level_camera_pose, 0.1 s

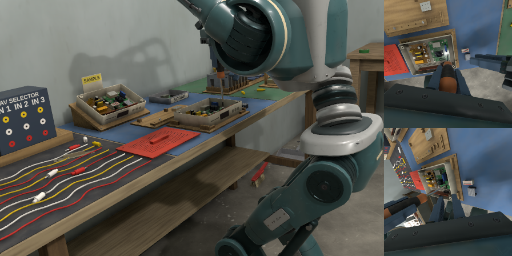R 136 258 1363, -41 75 -53, 46 67 59, 20. L 79 199 1298, 2 100 -2, 88 -1 48, 29. Base. Camera 376, -3 31 95, 100 8 0
R534565591459575447546567559020 L520550574502600498588499548029 B500500500

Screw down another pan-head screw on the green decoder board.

L519550574502600499555500584000
